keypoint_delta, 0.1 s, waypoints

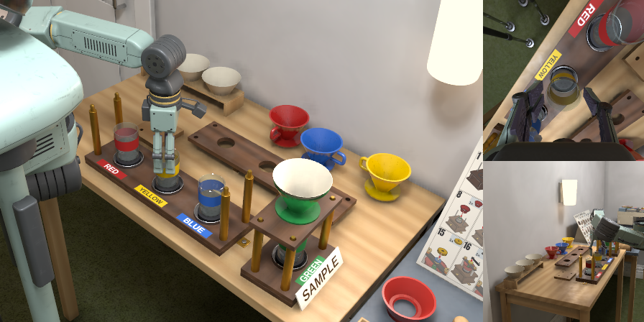R -120 796 1002, 0 100 0, 2 0 100, 70. Base. Camera 906, 4 62 78, 100 -6 0

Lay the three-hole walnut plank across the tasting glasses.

R508474504499501499500501499 B500500500
